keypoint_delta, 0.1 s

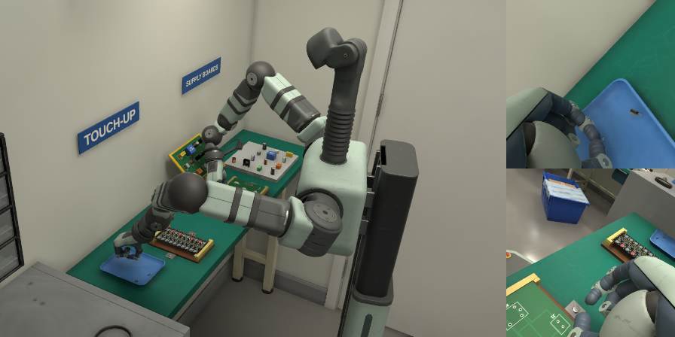R -9 990 1549, 39 92 -9, -23 1 -97, 4, tips 14 27 90, 15 51 92, 6 36 62, -8 34 55. L -265 1026 1235, 1 100 0, 96 -1 -28, 0, tips 15 -32 90, 17 -44 92, 5 -37 57, -8 -35 50. Base. Camera 1049, 4 49 87, 100 -8 0

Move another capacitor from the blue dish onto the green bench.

R501500500500500504498500496t500501500i500500500m499500500r500500499 L521486516499500498501501503t501497498i500504498m500500500r500500500 B500500500
